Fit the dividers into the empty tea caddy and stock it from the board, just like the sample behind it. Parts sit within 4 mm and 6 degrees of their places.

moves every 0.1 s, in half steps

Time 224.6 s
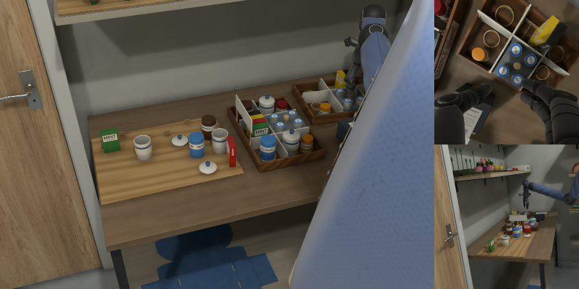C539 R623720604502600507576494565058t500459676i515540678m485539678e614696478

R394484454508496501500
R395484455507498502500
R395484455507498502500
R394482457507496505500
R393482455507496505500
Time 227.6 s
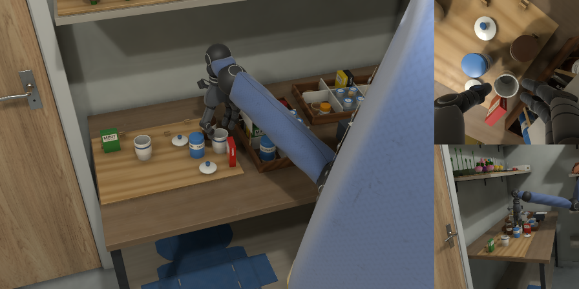C539 R501731557500600500568500573058t500459676i515540678m485540678e578702459

hold
R501502494
R499510493
R499518493
R500522497
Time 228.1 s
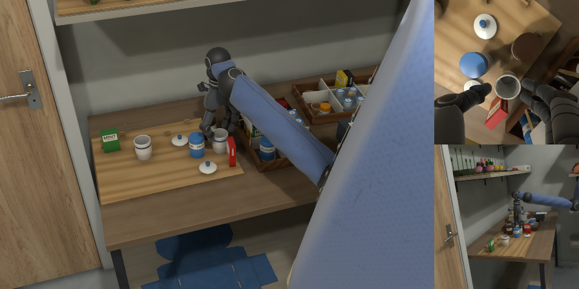C539 R501734556500600500568500573058t500459676i515540678m485540678e579703458

R502522499
R500516497
R500506497
hold
hold
Rt500505500i500495500m500495500
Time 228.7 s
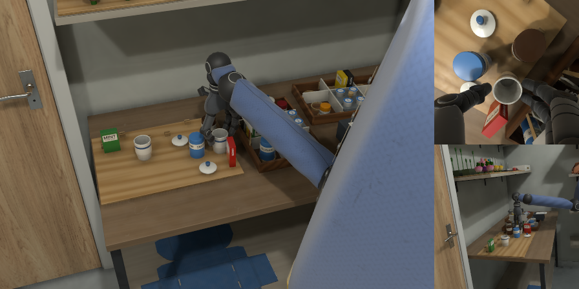C539 R501737556500600500568500573058t500459676i515540678m485540678e579703456

hold
Ri500495500m500495500
Rt500505500i500495500m500496500
Rt500509498i500493499m500494499
Rt500518495i500486497m500487497
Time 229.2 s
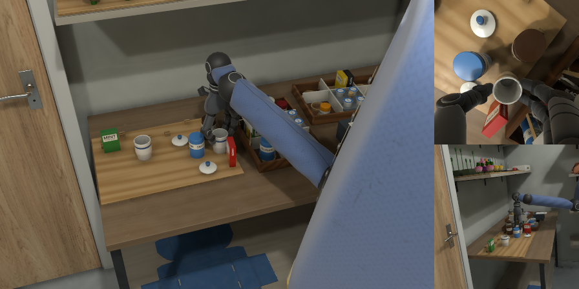C539 R501737556500600500568500573047t500464676i515535678m485534678e579703456

Rt500525492i500481495m500482495
Rt500522493m500483495
Rt500522493i500480495m500482495
Rt500520494i500482495m500483496
Rm500484496
Rt500519495i500483496m500485497
Rt500518495i500484496
R500486497503500500500m500486496
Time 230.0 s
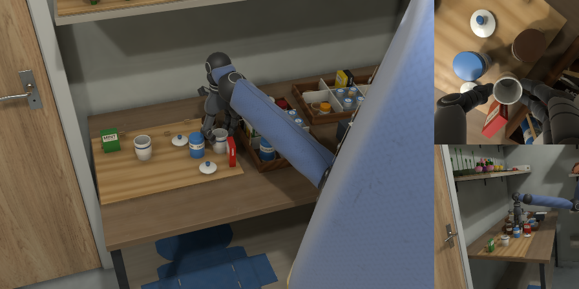C539 R501737556500600500568500573046t500466676i515535678m485533678e579703456

R502470496507500505500t500517495i500485496m500487496
R502444496513500510500m500487497
R502420493520500515500t500516496i500486497e513510477
R502404493525500516500e517510476
R502396493528500519500e519510475
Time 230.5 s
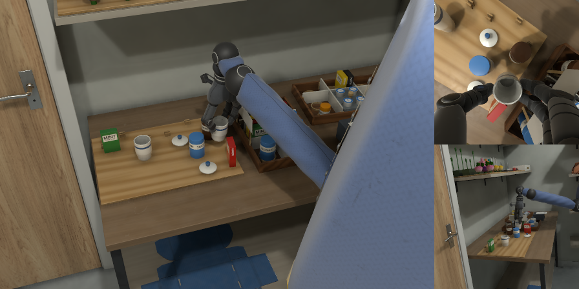C539 R501722556491599514568496573046t500465676i515535678m485533678e583705452

R506400498525500519500
R511414504522500515500
R519428518520502512500m500488497
R532438534519502511500
R546448548517506509500
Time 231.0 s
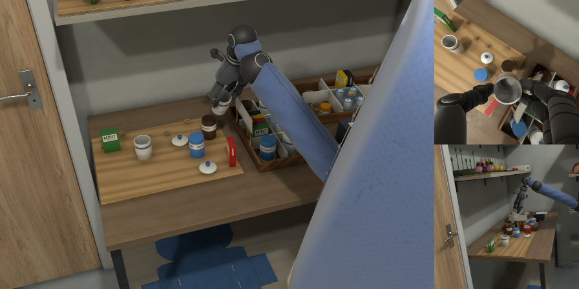C539 R505701560478592533570491571046t500465676i515535678m485533678e587707450

R559460561517512509500
R568476569516518510500
R573492575515520509500
R574504577512520508500
R577510577511522507500
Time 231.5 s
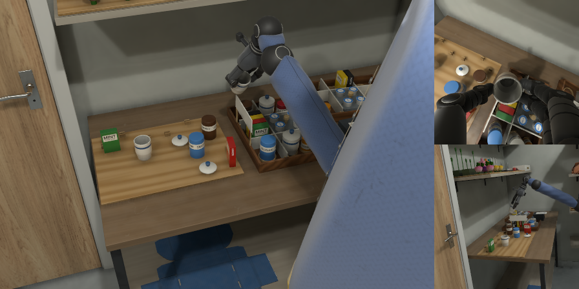C539 R522696579476585547580489559046t500465676i515535678m485533678e589707450

R579510573508522507500
R582510571507522505500
R583510569505522503500
R585512568502522503500
R588510566501522504500
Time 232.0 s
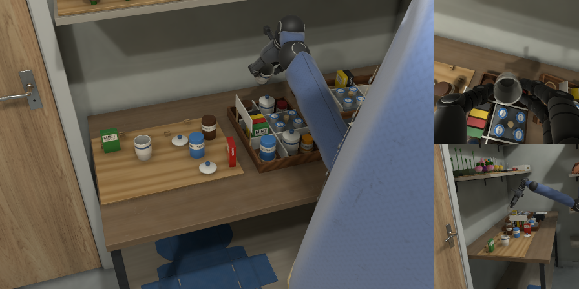C539 R544700599482582554590492543046t500465676i515535678m485533678e588706453

R590510561500522503500
R594510558500524503500
R598510552500524503500
R599510547498522501500
R602510544497522502500
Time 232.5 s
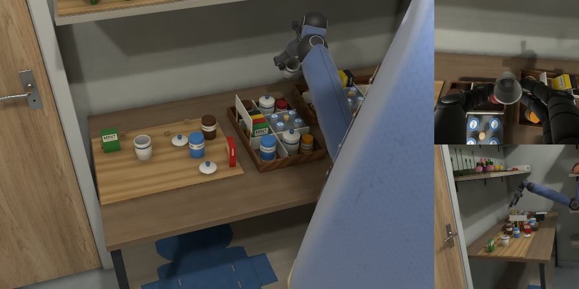C539 R568704614489583555597496525046t500465676i515534678m485533678e590703461

R604508540494522502500
R601510534491522502500
R606508531490522500500
R608508527488522502500
R610508522487522503500
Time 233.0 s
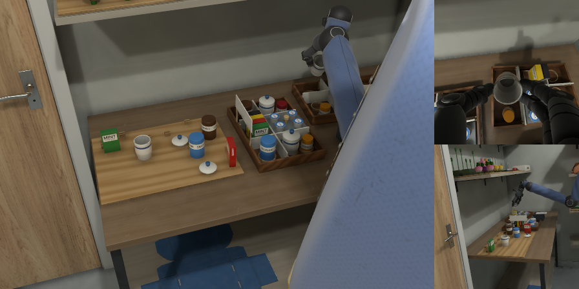C539 R596708624498587550600499506046t500465676i515534678m485533678e598699472

R609508518487520503500
R609508515487520503500
R610508512487520503500
R610506512484520502500
R610506510480520503500
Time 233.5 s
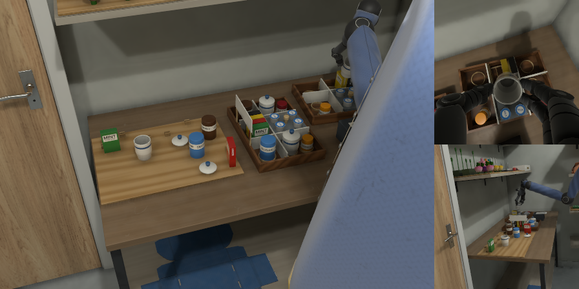C539 R625711629502592538599502488046t500465676i515535678m485533678e609693483

R604514509475518504500
R596528508471512502500
R578540505470506504500
R558550502473502504500
R534556501475500504500
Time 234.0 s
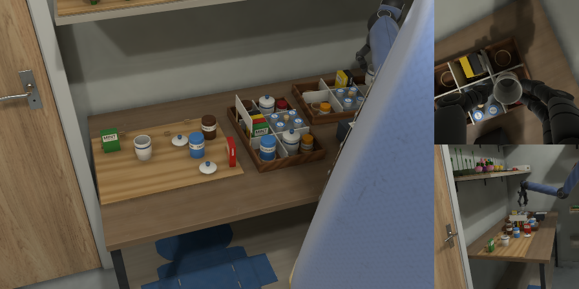C539 R646720631502599516597502478046t500465676i515535678m485533678e622682498

R516556500478500502500
R504548499484500502500
R500536497491500502500
R500518497496500501500
R500504497
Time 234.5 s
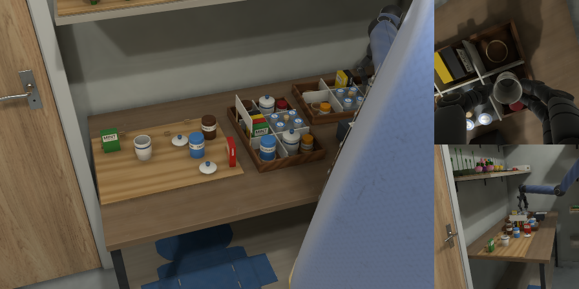C539 R650734631499600500597501478046t500465676i515535678m485533678e623676504

hold
hold
R500496497
R500500497499500498500
R499502498
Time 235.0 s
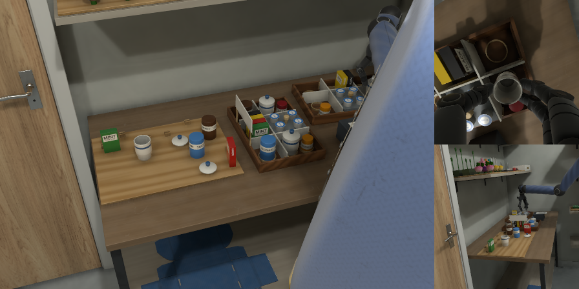C539 R650735631500600499597500478046t500465676i515535678m485533678e623676505

R500502500
R502502499
R502502496
R501504494
R499504496
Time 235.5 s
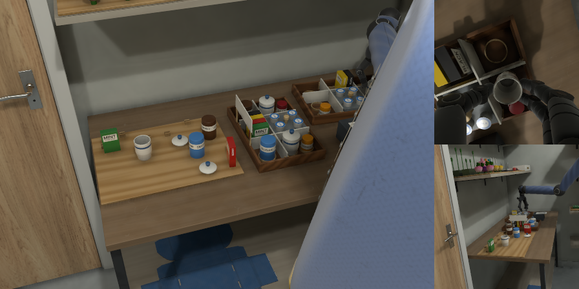C539 R650737631500600499597500478046t500465676i515535678m485533678e622676505

R500504497
R500504497
R500502497
hold
hold
R500500497t500508499i500493499m500494499
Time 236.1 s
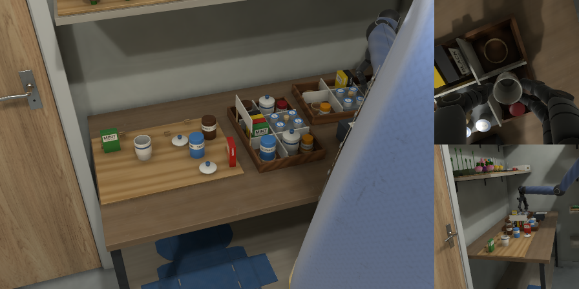C539 R649738631500600500597500478046t500465676i515535678m485533678e622676505

Rt500501500i500499500m500499500
Rt500499500i500502500m500502500
Rt500498500i500503500m500503500
Rt500497500i500504500m500504500
Rt500496500
Rm500503500
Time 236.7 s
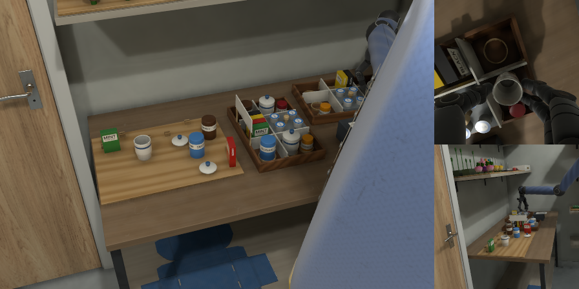C539 R649738632500600499597500478054t500461677i515539678m485537678e622676505

hold
Rm500502500
hold
hold
R500476497
R499458496
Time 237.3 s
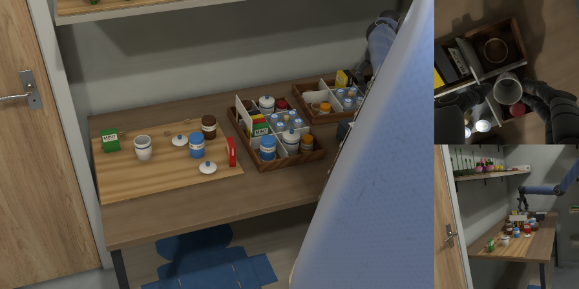C539 R649737631500600499597500478058t500459677i515539678m485539678e622676505

R497448492
R488452489
R480456485
R474464480500498500500t500498500i500502500m500502500e494510492
R467474475500494500500
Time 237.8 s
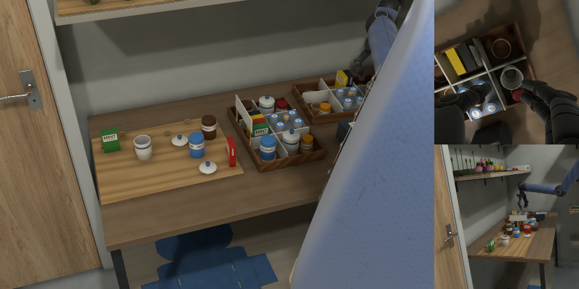C539 R646726629501600500598500478058t500459677i515540678m485540678e624678502

R459482468501488502500
R446484461501478502500
R433486454501470502500
R426486449501464502500
R425486447502462503500
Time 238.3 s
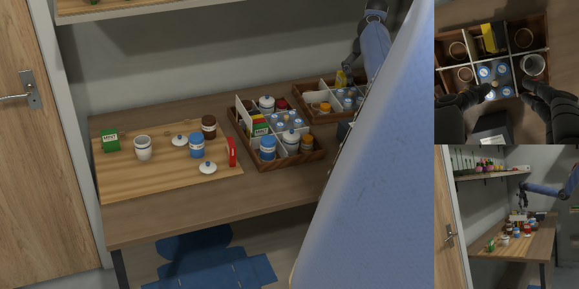C539 R631722619500600502600500499061t500458677i515541678m485541678e619687491

R425486447502462503500
R423486449504462502500
R425488447506462501500
R425488447506462501500
R425486447506462501500
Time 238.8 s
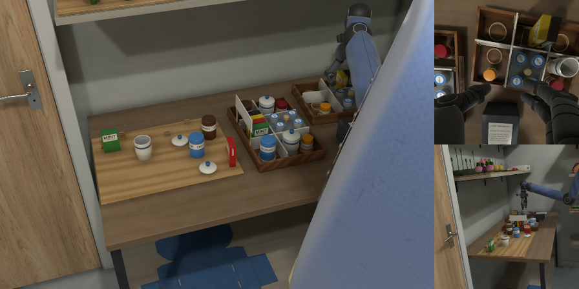C539 R611720606498600507594499533061t500458677i515541678m485541678e610696478

R425486447507462502500
R425488447508462501500
R424488446507464499500e450520453
R424486446506464501500e450516456
R422486447506462501500e449514459
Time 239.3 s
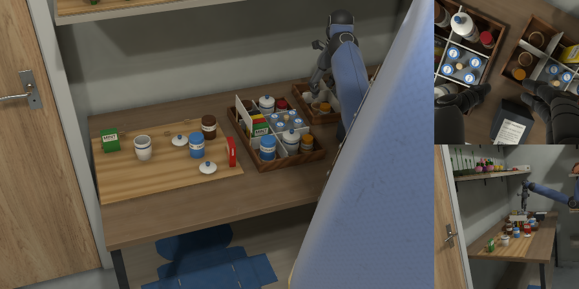C539 R591717592495599513578496563061t500458677i515541678m485541678e599703464

R425486447506462501500
R424486446506462501500
R424486446506462501500
R422486447506462501500
R422486447506462501500
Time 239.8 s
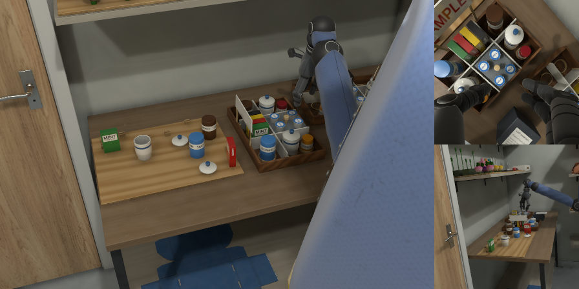C539 R572714580491598516555491583061t500457677i515541678m485541678e588706452

R424486446506462501500
R424486446507464499500
R422486447506464498500
R422488444504462499500
R421486445504462502500
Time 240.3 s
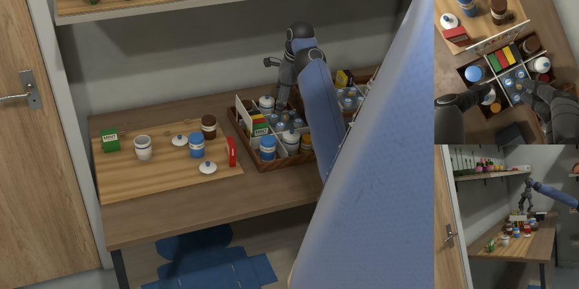C539 R550711565486597518520485597061t500458677i515541678m485541678e579708440

R421486445504462502500
R421486445504462499500e450494466
R421486445504462499500e451494467
R421488445504462499500
R421498445503464500500
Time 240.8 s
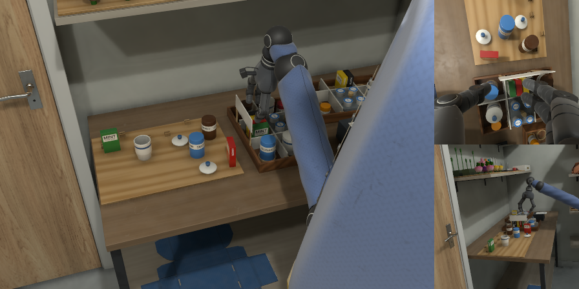C539 R529708552481597517486481597061t500457677i515541678m485541678e568707430

R422512447501468502500
R427530450498476501500
R441544458497486500500
R458556470493494498500
R475560481489498496500
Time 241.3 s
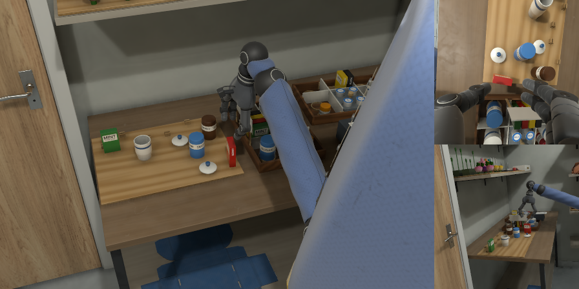C539 R512716541479597512469482593061t500457677i515541678m485541678e565707422

R488552492488500494500
R495540497489500493500
R499520498493500495500
R500504497
hold
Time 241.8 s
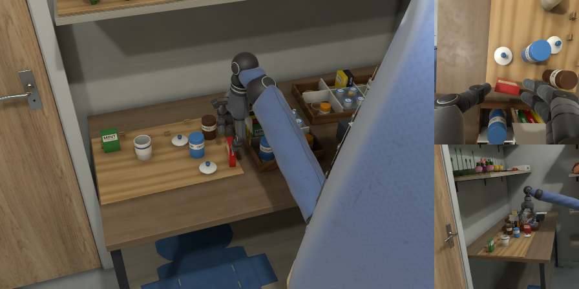C539 R510727540484599503468492594061t500457677i515541678m485541678e567707425

hold
R502502499500498500500
R500510500500496500500
R500522500
R500530497
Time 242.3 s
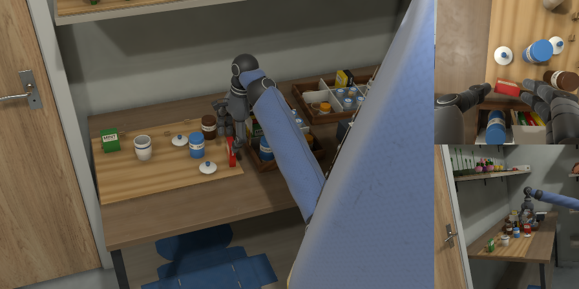C539 R510728540484599503466491594061t500457677i515541678m485541678e567707424

R502530496
R500522497
R500512497
hold
hold
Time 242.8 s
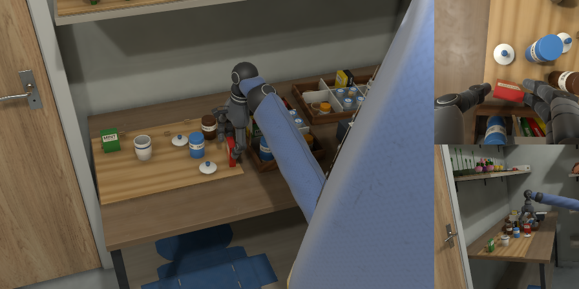C539 R510735540484599503466492594061t500457677i515541678m485541678e569708423

Rt500504500i500496500m500496500
Rt500511500i500489500m500488500
Rt500506499i500495499m500495499
Rt500499500i500498500m500499500
Rt500502500i500499500m500498500
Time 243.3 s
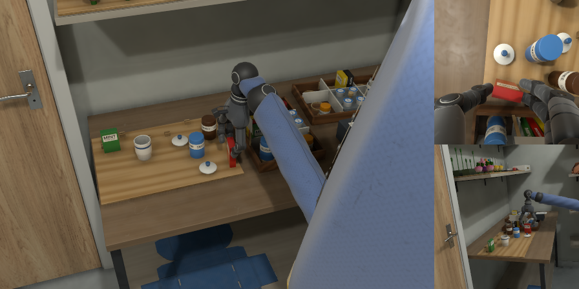C539 R510735540484599503466491594052t500462677i515535678m485537678e569708423

Rt500513497i500491498m500490498
Rt500524493i500483496m500482496
Rt500527491i500481495m500477494
Rt500523492m500475493
Rt500522493i500492498m500470492
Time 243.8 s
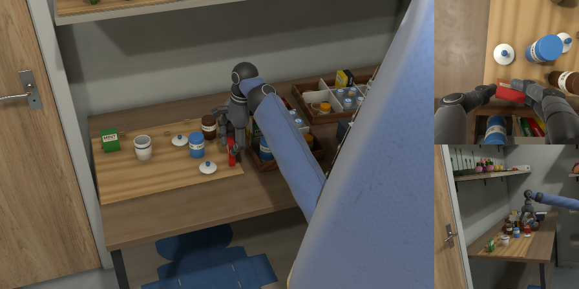C539 R510735540484599503466491594035t500470675i515515673m485540679e569708423

Rt500519494i500497500m500471493
Rt500517495i500500501m500474494
Rt500516496i500502501m500476495
R500494497501500502500t500513497i500504502m500479496
R500478497505500503500t500510498i500506502m500480496
R502458496509500505500t500508498i500506502m500481497
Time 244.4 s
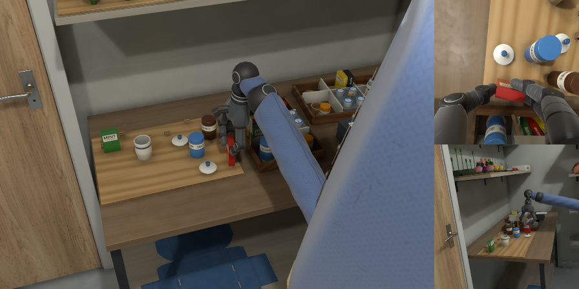C539 R510733540483598505466490593036t500470676i515517675m485540679e568708422

R502430496512502508500t500507498i500505501m500482497e480496488
R502410496513502510500i500504501m500483497e484496492
R501396494514500512500e494498499
R502394496516500510500t500510498i500500499m500481496e492498503
R506402501513500507500t500512497i500498499m500480495e481494508
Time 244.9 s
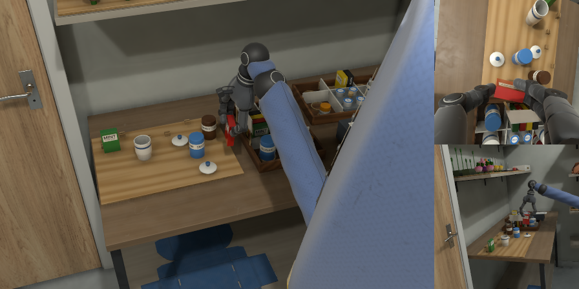C539 R510711540474595517468475592040t500468676i515522676m485539679e566708419

R511414507509502505500t500513496m500479495e477492519
R523426520508502504500i500498500e480492529
R536436533507500502500e483492539
R552450546507500499500e490492549
R560464557508500497500t500513497m500481496e497492554
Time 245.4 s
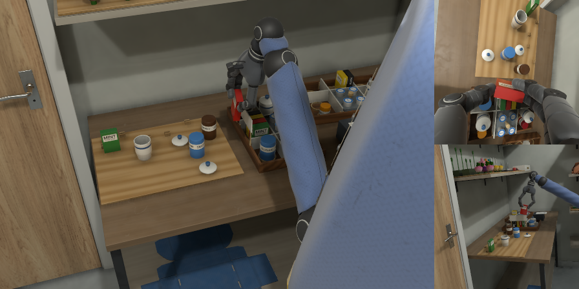C539 R517693547471593524470467590038t500468676i515519675m485538679e561706426

R566484560506500495500
R566502560505500493500t500512497i500501500m500482496
R572514565505500493500
R576518570507500492500t500510497i500502500m500483496
R579520573508500494500
